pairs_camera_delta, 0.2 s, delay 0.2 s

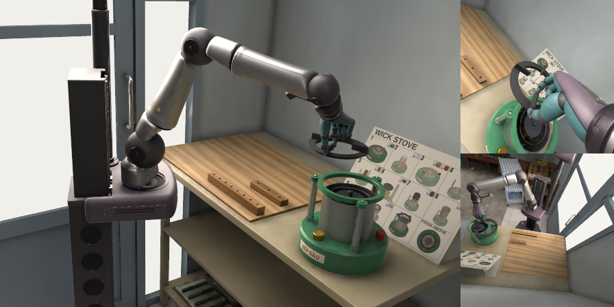R 278 -19 1385, 1 88 47, 57 -39 72, 26, tips 15 18 124, 15 74 125, 6 45 63, -10 42 56, -22 41 51. Base. Camera 776, 6 -93 -37

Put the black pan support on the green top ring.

position x=+8 y=+40 z=-77 rotation rx=-0.9 ry=+16.0 rz=+5.8 grip=-15 thumb thumb_x=+1 thumb_y=+20 thumb_z=-4 index index_x=+2 index_y=-20 index_z=-5 middle middle_x=+0 middle_y=+0 middle_z=+0 ring ring_x=+0 ring_y=+0 ring_z=+0 little little_x=+1 little_y=-1 little_z=+1
